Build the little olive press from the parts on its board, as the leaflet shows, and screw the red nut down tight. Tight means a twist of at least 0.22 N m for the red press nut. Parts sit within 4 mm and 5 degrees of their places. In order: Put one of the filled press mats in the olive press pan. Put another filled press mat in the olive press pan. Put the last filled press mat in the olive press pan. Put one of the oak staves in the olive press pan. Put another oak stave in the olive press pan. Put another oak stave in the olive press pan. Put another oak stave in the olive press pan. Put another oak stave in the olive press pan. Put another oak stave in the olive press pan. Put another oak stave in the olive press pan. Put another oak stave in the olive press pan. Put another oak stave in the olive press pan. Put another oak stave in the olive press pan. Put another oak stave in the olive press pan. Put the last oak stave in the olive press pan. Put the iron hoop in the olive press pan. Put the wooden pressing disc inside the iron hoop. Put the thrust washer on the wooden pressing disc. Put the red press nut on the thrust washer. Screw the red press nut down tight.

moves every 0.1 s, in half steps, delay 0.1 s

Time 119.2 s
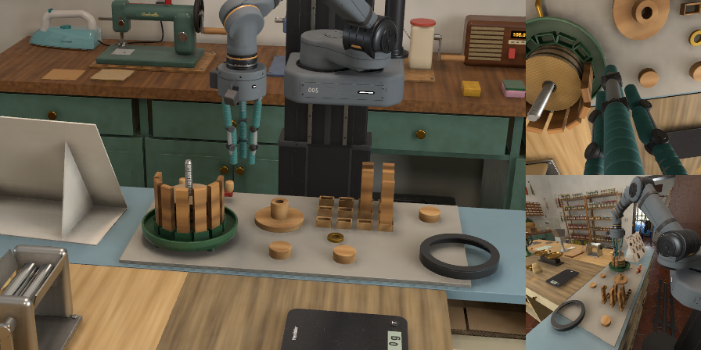C523 R492677685501600500585500553030e527584725

R551498516500462500500e541490521
R550498517502462499500
R551498516502462499500
R551500516500462500500
R551500516500464500500
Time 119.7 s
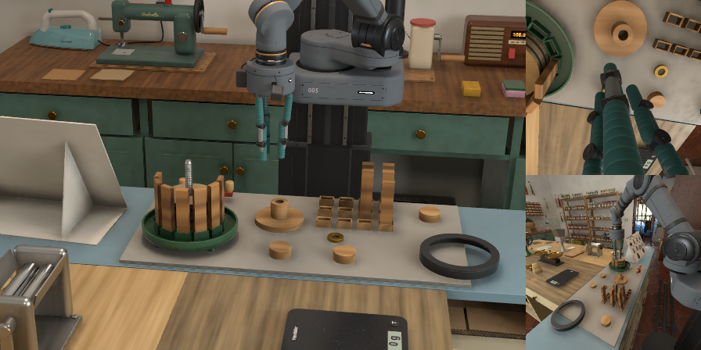C523 R507676690500600500560500580032e538579731

R551500516502464499500
R550500517502462499500
R551502516500462500500
R551502516500462500500
R551502516500462500500
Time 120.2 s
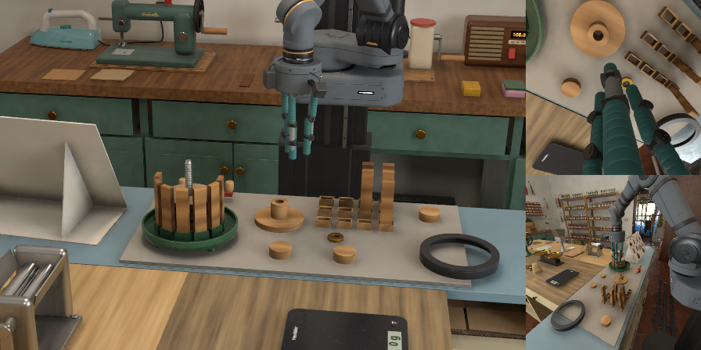C523 R521677694500600499528500596032e547575737

R550502514500464500500
R550502514502464499500
R551504516502462499500
R551504516500462500500
R552504518500464500500
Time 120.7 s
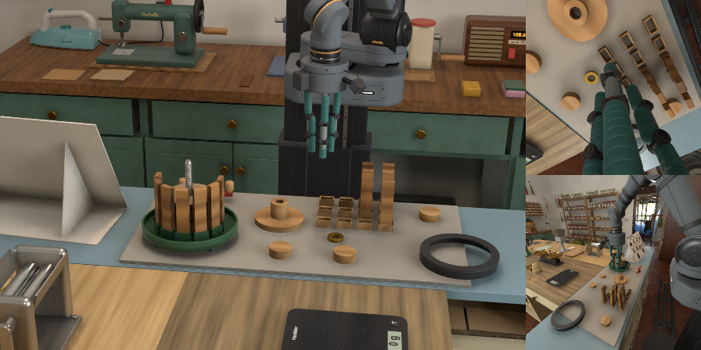C523 R533678698500600500495500600032e556573742

R555506518500464500500
R567512519500464500500
R577520522500470500500
R570530522502482499500
R555538518
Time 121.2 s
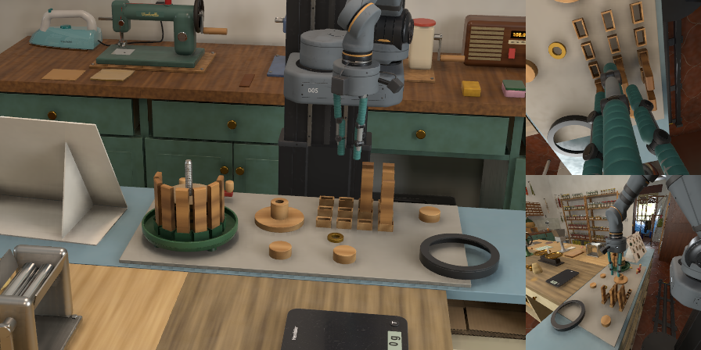C523 R552681704500600499461500592032e565571747

R530534509
R511524503500500500500
R501514502
hold
hold
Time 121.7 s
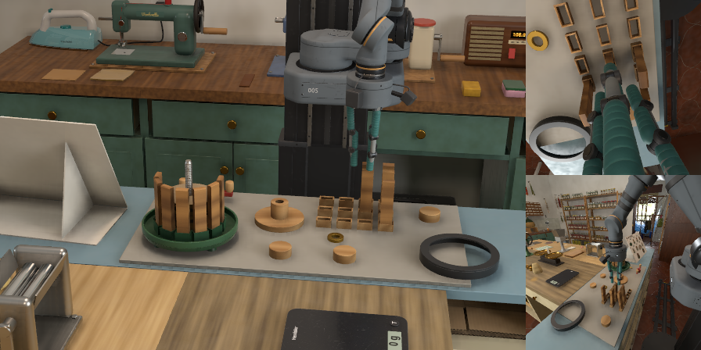C523 R558688706500600500460500592032e568573745

hold
R499512498
R496526497499500498477
R497532499
R497528499
R500516500
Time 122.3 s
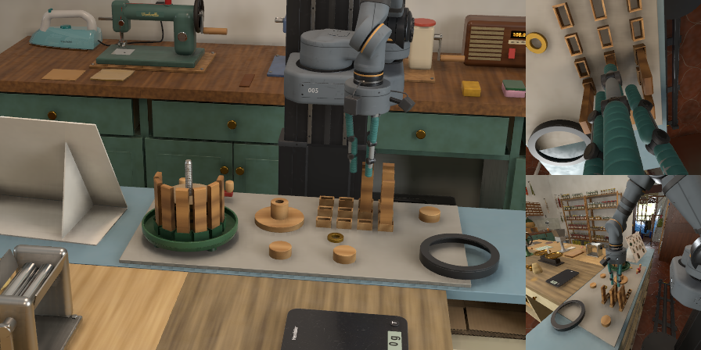C523 R558693706501600500460500592026e566575743

hold
hold
R500502500
hold
R500500500
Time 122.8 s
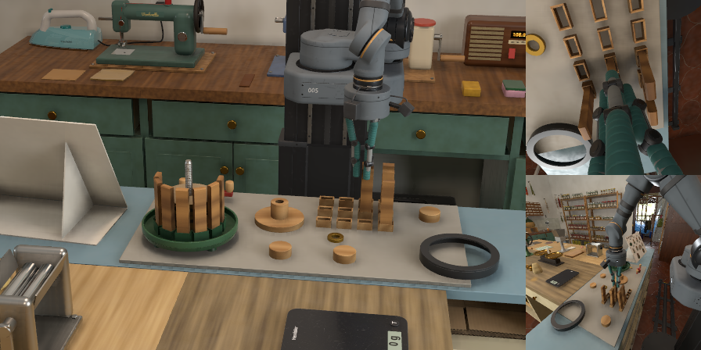C523 R558695706501600500460500592015e566576742

R500486500e505496513
R497468499500502500500e505488522
R483448498e499478523
R461440491500506500500e488480520
R436450486500516500500e476486506
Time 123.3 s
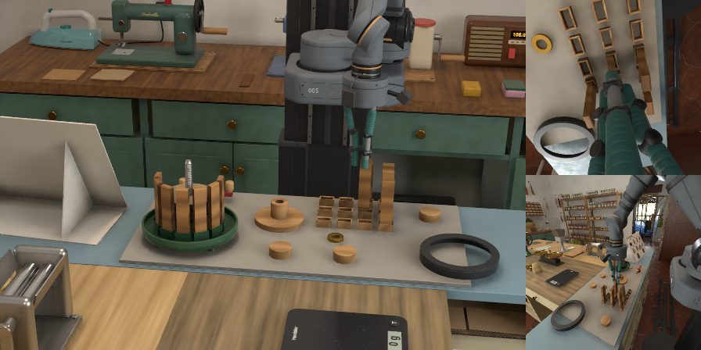C523 R555686705500600499461501592015e566573746

R419464484500526500500
R416476483502532499500
R422484485503536501500
R425488486501536502500
R425490486498536501500
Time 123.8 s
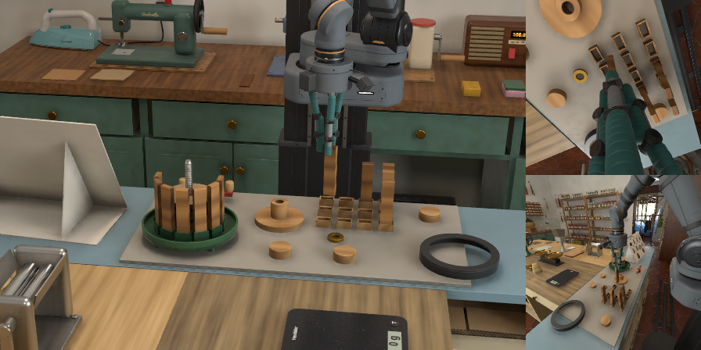C523 R534678701501600500488500599015e557572744

R422492485498536501500
R422492485500536500500
R424492484501536502500
R425494486501536502500
R425494487498536501500
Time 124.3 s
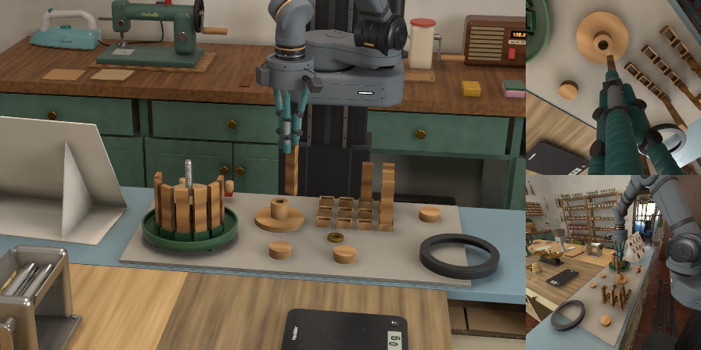C523 R515676697500600500519500598015e545574738

R423494487498536501500
R422496485500536500500
R421500483500534500500e450526479
R413506481498530501500
R409512482498522501500
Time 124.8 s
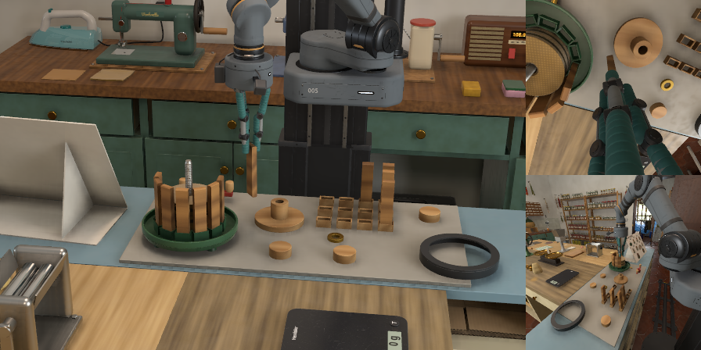C523 R492675692501600500554499584015e531579731

R423522482498512501500
R444532484
R473530492
R494520497
R502510499
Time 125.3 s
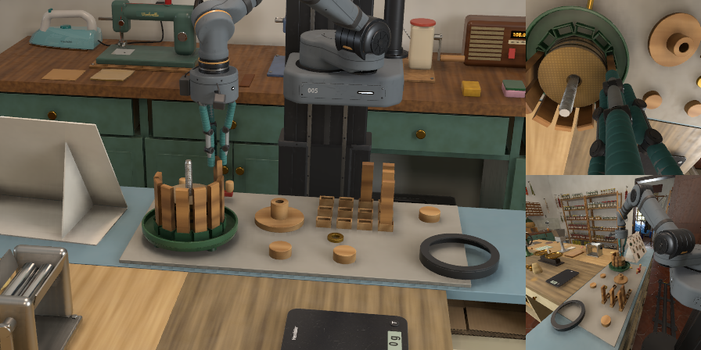C523 R476681689501600500560500580015e517587725

hold
hold
hold
R502500504
R501502506501500502500
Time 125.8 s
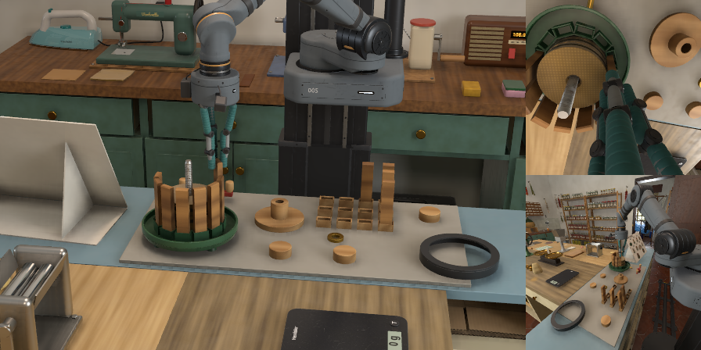C523 R476682688500600500560500580015e517588725

R501504506
R502508504
R500510500
R499512498
R500512500
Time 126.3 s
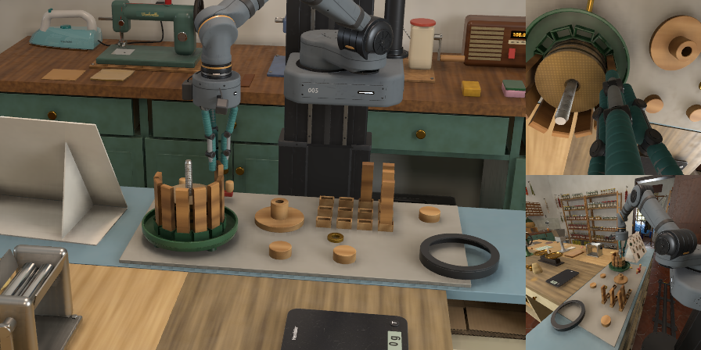C523 R477684689500600500560500580015e517588725

R500510500
R500510500
R500512500
R500512500
R500510500
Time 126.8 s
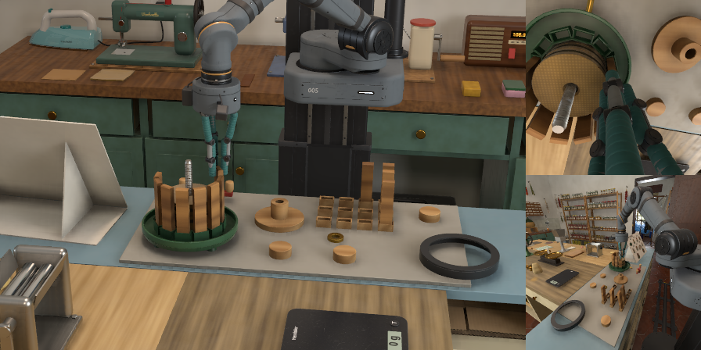C523 R477687689499600500560500580015e517589725

R500510500
R501508502
hold
R500502500
hold
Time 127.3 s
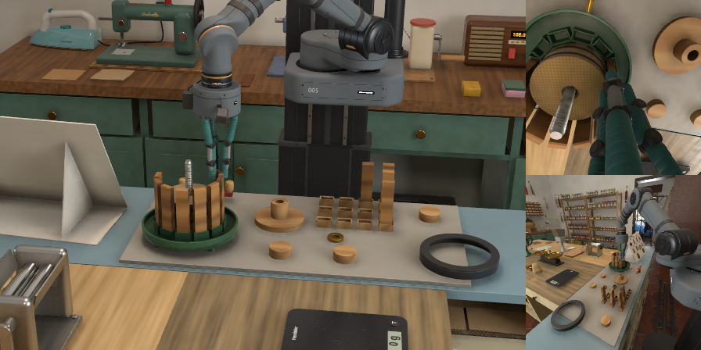C523 R477689689499600499560501580015e516590724

R500502500500498500514
R500502500500498500512
R500500500
hold
R500496500
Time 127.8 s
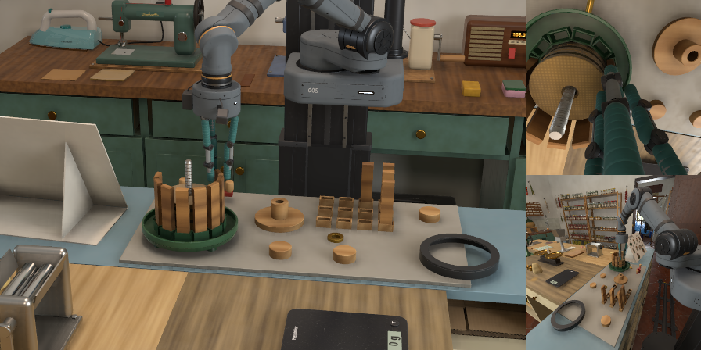C523 R477689689499600500559501580027e516590724

R500486500
R500472500
R511460503
R530454509
R556460516502490499500
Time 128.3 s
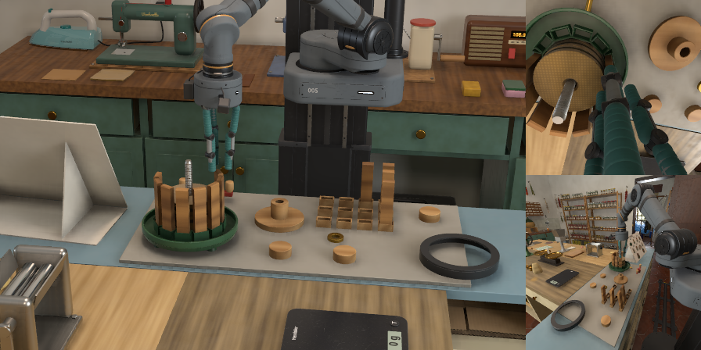C523 R478682690499600499559501580027e518587726

R580470523504478500505
R588482526506470499500
R586492525506466499500
R577498522507464496500
R577500522507464496500
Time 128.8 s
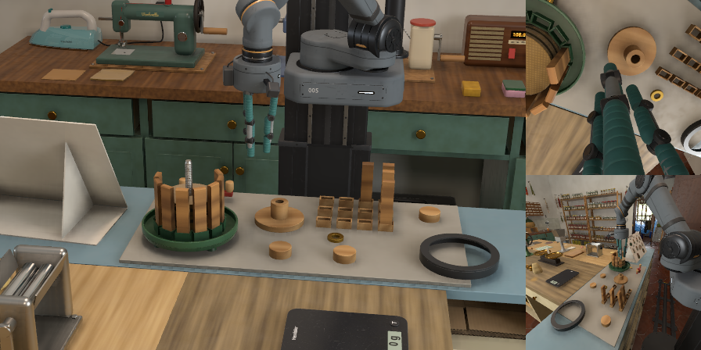C523 R500676696499600502538498592032e534578733

R579502521507462496500
R579502521507462496500e547492516
R577502522506464494500e546494519
R577504525506464494500
R578504524506464494500
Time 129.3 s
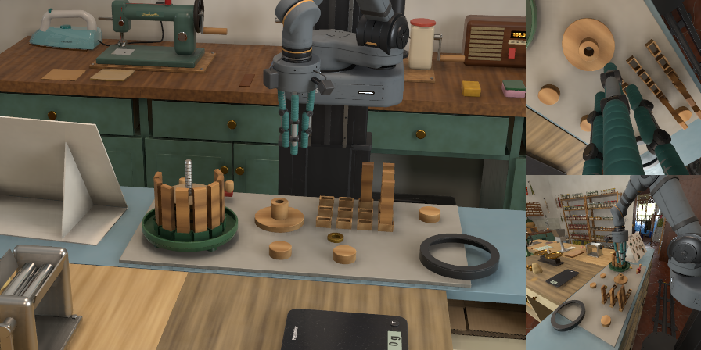C523 R521677703500600508504492600032e547574738

R579506521506464494500
R577506522506464494500
R577508522504464495500
R584514526504468495500
R592520528504474495500
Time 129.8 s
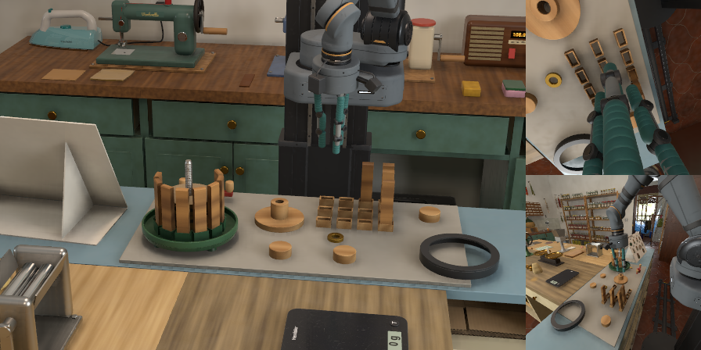C523 R542679709501599512470488595032e559572743

R581528525503484496500
R561536522
R535534515
R513526507
R502516504
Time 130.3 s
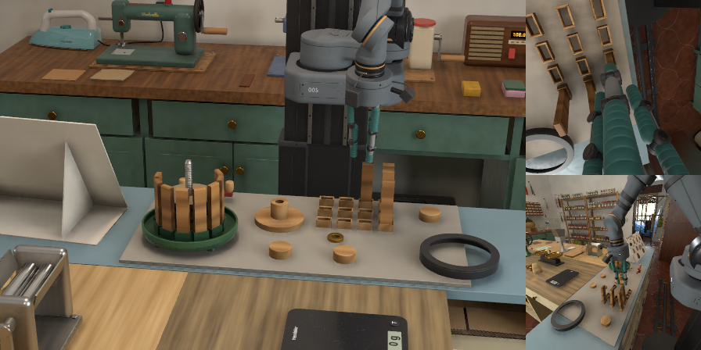C523 R559687715501599514460487591032e567573744

hold
hold
R500512500
R498526501499500498477
R499532503
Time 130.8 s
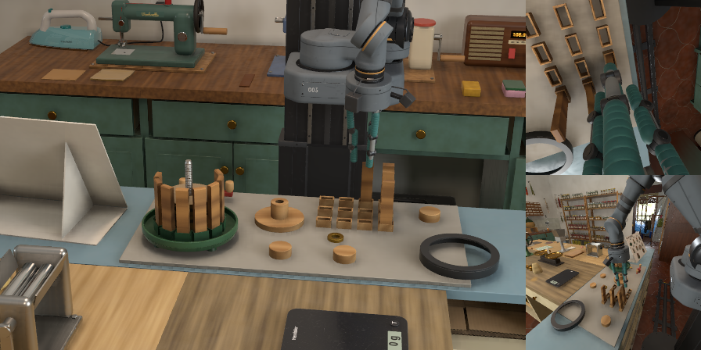C523 R559690715502599514460487591032e567574743

R500526504
R502514504
R501504502
R500502500
hold
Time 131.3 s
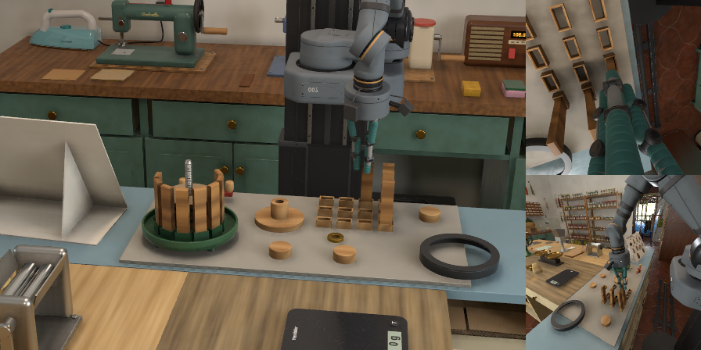C523 R559695716502599514460488591015e566576741

hold
R500498500
R499486498
R497470495
R480450488500502500500
R458440484
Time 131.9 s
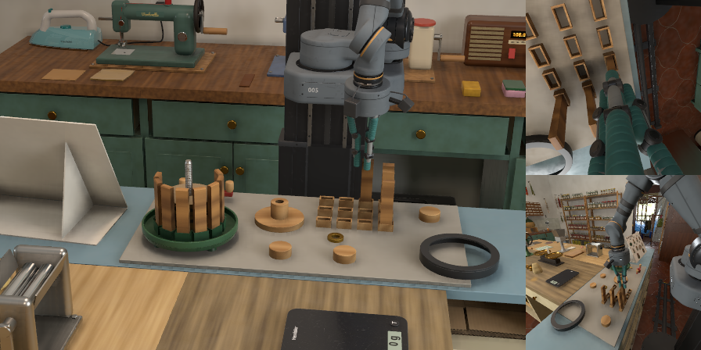C523 R559692716502599514460488591015e566575742

R432448482498508501500e475488513
R410462480498514501500
R399474481497518504500
R395482481496520505500
R394486484494522506500
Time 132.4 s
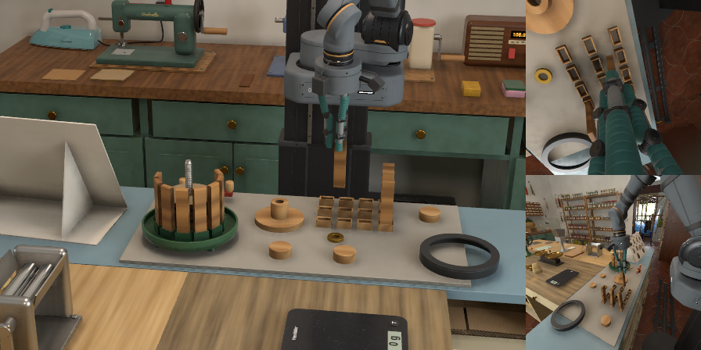C523 R539679711502599512469490595015e558571744

R395488485493524504500
R396490483493524504500
R395490481495522503500
R396492483495522503500
R396494483493522504500
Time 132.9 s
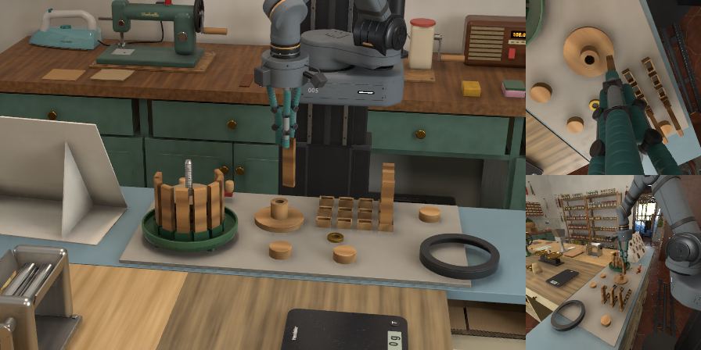C523 R511676706502600506491494599015e542573739

R398496482493522504500
R397498480493520504500e435528480
R401504475495516503500
R407512474496510502500
R426524471
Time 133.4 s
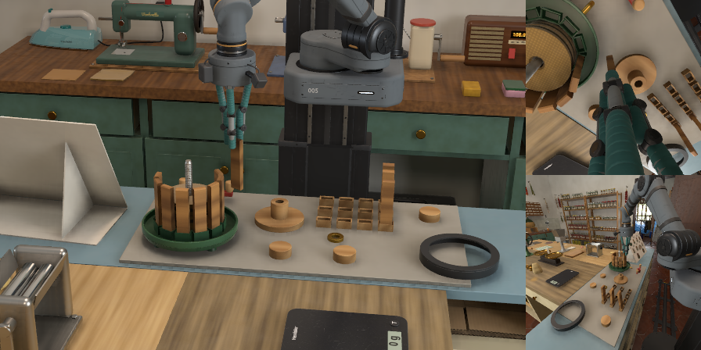C523 R482675700501600501510499599015e524579733

R447532473498502501500
R475528484
R494522494
hold
hold
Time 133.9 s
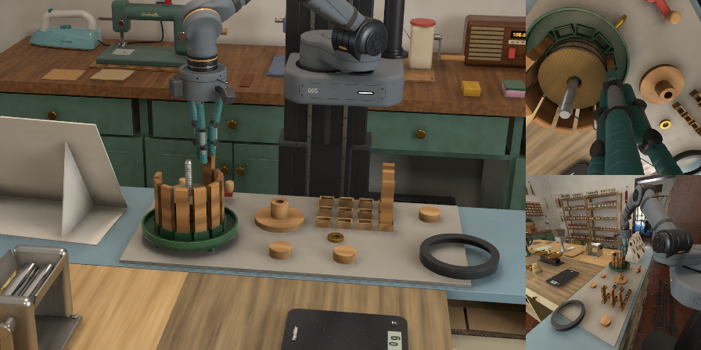C523 R470682695501600500513499599015e512587727

R500500500
hold
hold
R501502502
R500506504
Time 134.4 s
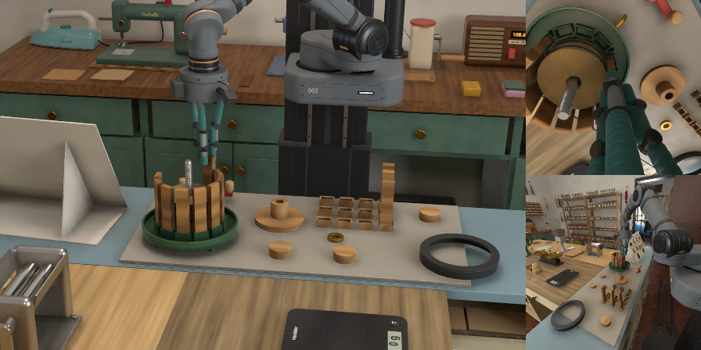C523 R470682695500600500512500599015e513587727

R500508504
R501510502
R502512499
R500512500
R500512500
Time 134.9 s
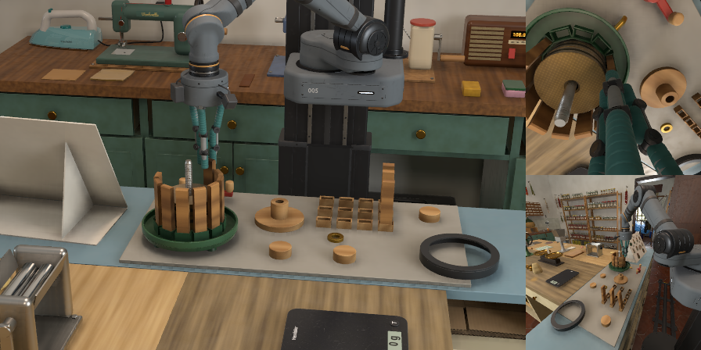C523 R470685695500600500513500599015e512587727

R500512500
R500510500
R500510500498500501500
R500512500
R500510500
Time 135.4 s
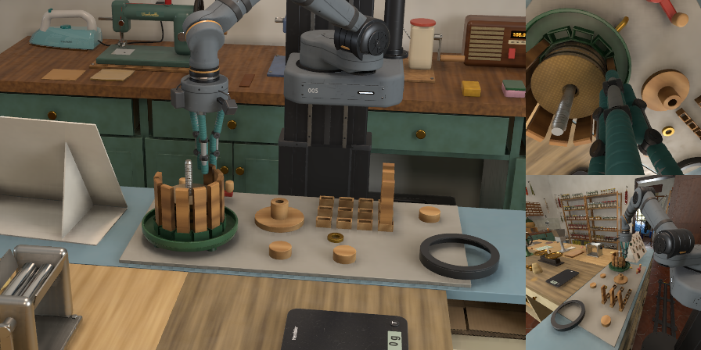C523 R470688695500600500512500599015e512589727

R500506500
hold
R500502500
hold
R500502500500500500514
R500502500500500500512
R500500500
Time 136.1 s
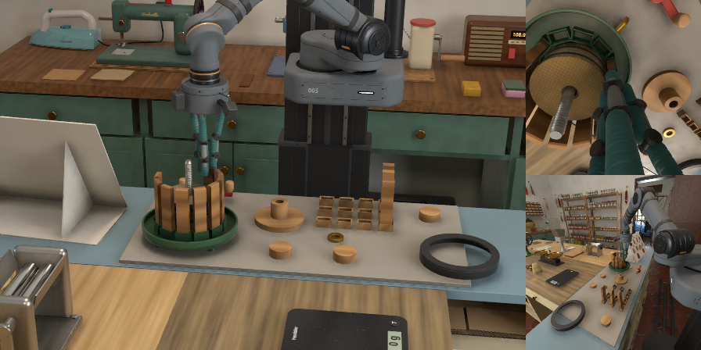C523 R470689695500600499512501599016e512589727

hold
R500494500
R500484500
R502470499
R515458499
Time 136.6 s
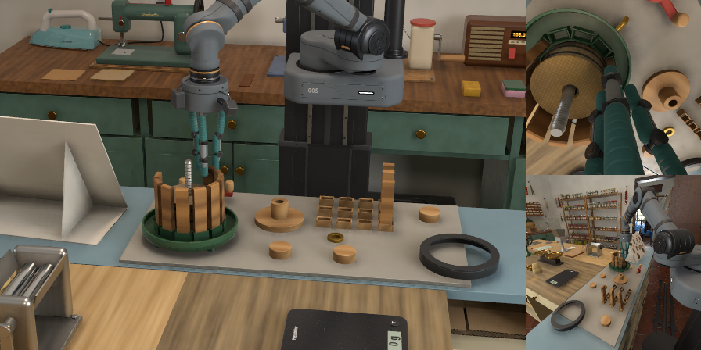C523 R470688695500600499512501599027e512589727

R533452498500498500500
R563458496502494499500
R588470494502490499505
R599484495500486500500
R602492496500482500500
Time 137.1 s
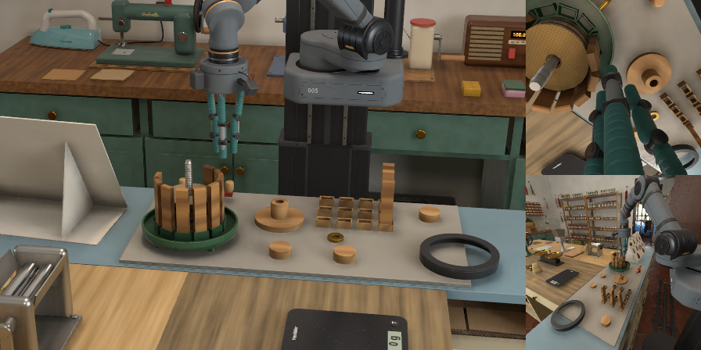C523 R483677695500600499508501600028e523581730

R602496496502480499500
R601500494502480499500e566494513
R603502493502480499500
R604504495502478499500
R603504493502478499500
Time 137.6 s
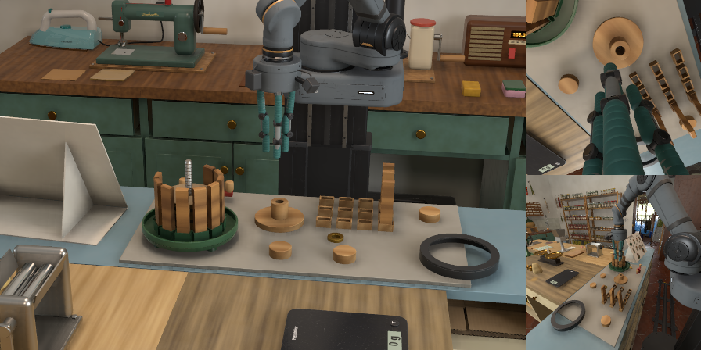C523 R511676693500600500490500599032e543576735

R603504493502480499500
R603504493499480498500
R604506495499478498500
R602508496500480500500
R601512494502482499500
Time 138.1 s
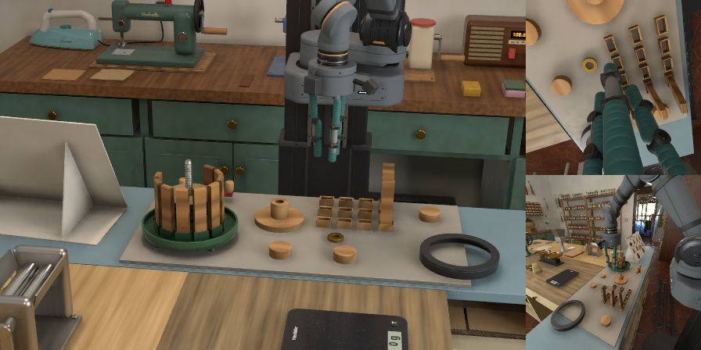C523 R540677692500600500470500595032e558574738

R598518493502488499500
R590524495499492498500
R571532497
R549536499
R526530498
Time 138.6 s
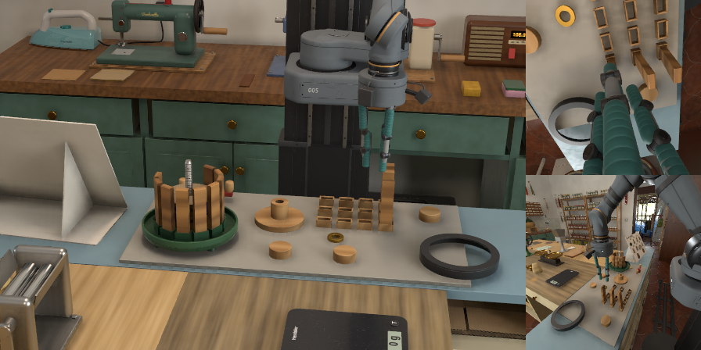C523 R563682691500600500460500592032e570576738

R508522498
R500512500
hold
hold
hold
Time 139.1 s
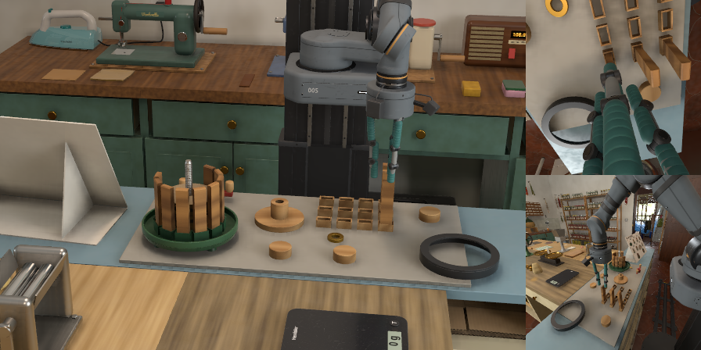C523 R568688691500600500460500592032e572578736

R497512499
R497526499500502500477
R499532498e500520491
R500528500
R501516502
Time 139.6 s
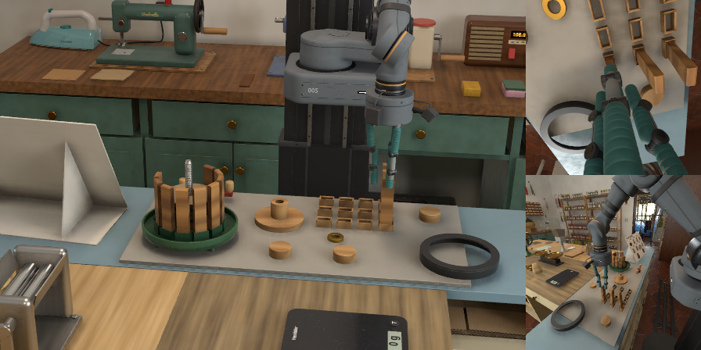C523 R567693690500600500461500592025e571581734

hold
hold
hold
hold
R498500501
R498486501
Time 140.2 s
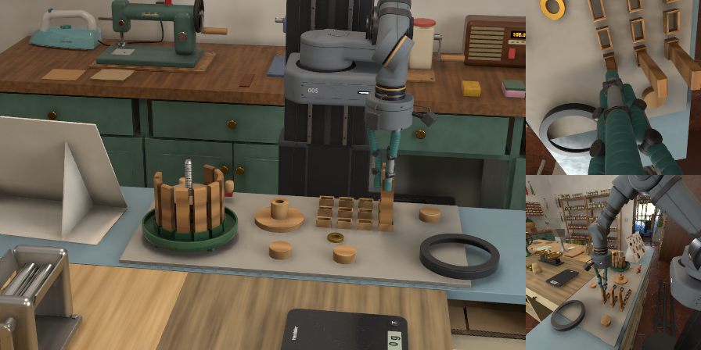C523 R568695691500600500461500592015e571582734

R496466500
R477446503
R452438507
R425446512
R402462516
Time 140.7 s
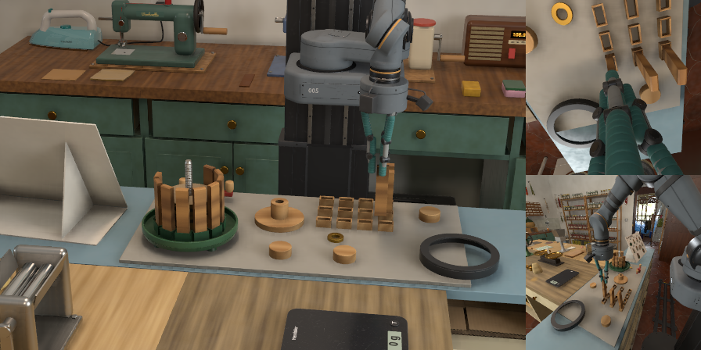C523 R564686691500600499461501592015e569576738

R394476518
R391484517
R390488520
R389490518
R389490518
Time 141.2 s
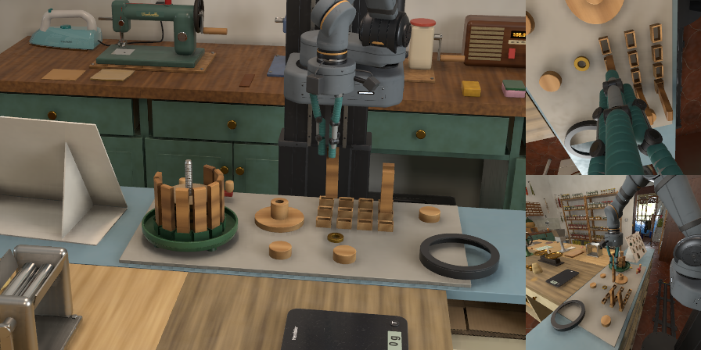C523 R534677696501600500461501592015e555572740

R389492518e444510493
R389494518
R390492520
R389494518
R389496516
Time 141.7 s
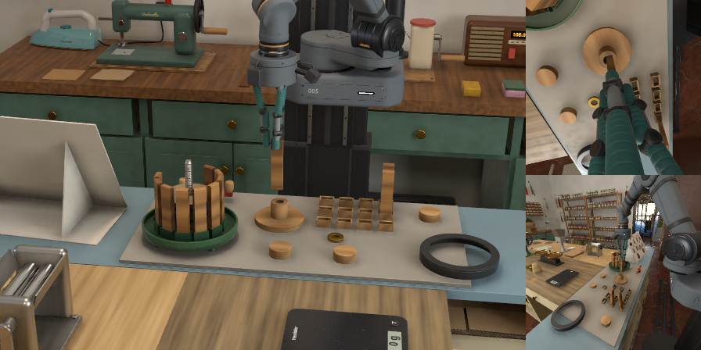C523 R504675701501600500461500592015e539574738

R389496513
R389500509
R393506498
R399514488
R422526473e439542474
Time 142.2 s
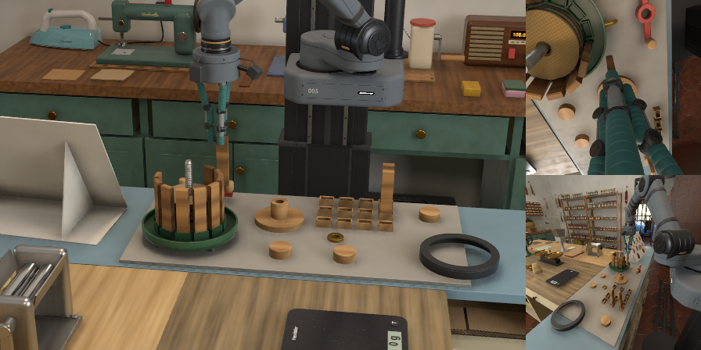C523 R474675703501600500461500592015e517579734

R450532465e459544474
R480530475e482528483
R496524488
R503514496
hold
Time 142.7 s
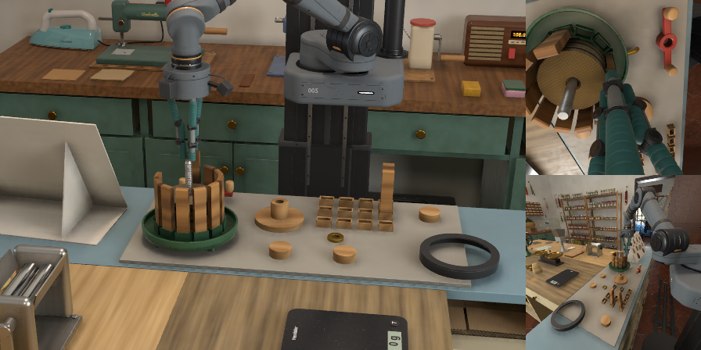C523 R461681697501600501461500592015e506588728

hold
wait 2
R503502501
R503506501
R501510502501500502500
R500512500
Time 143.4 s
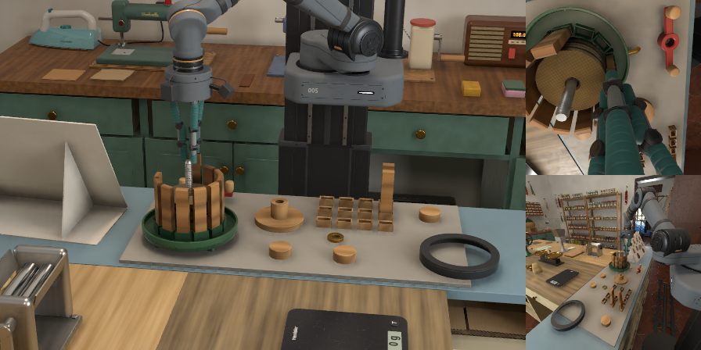C523 R462683697500600500461500592015e506588728

R500512500
R500510500
R500510500
R500510500
R500512500
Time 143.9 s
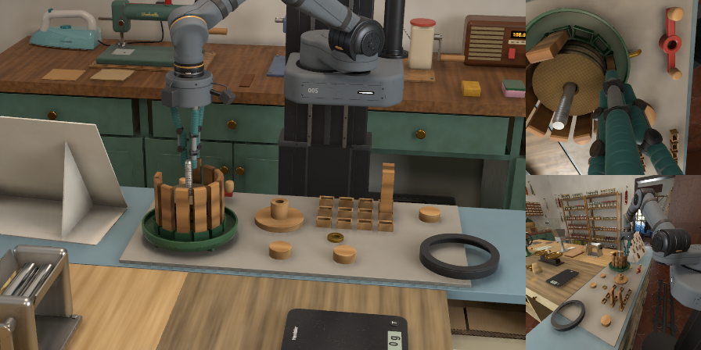C523 R462686697500600500461500592015e506590727

R500512500
R500510500
R500508500
hold
hold
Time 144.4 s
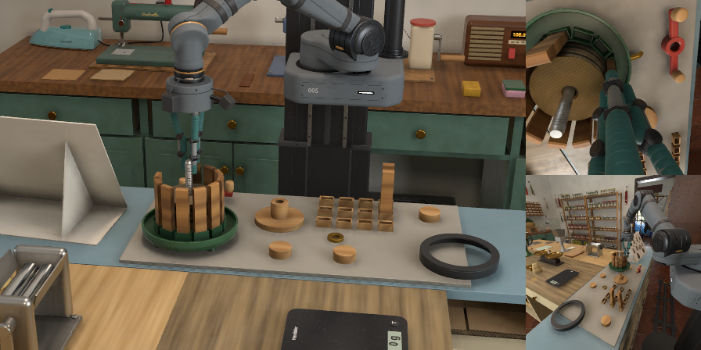C523 R462689697499600500461499592015e506591727

R500500500500500500515
R500498500500500500512
hold
R500496500
R500484500
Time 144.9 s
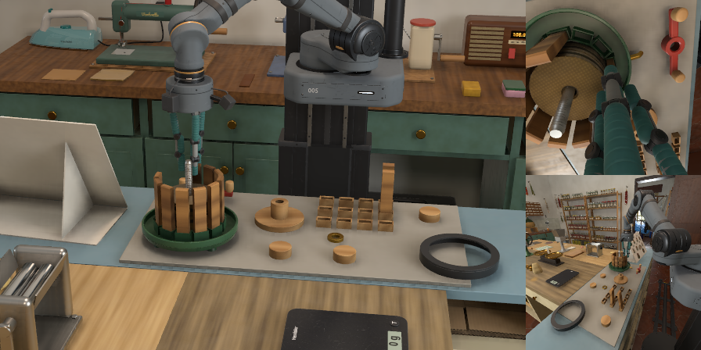C523 R462689697500600500461500592027e506591727

R503468501
R521454500
R544450502
R573460502
R598474505502502499505
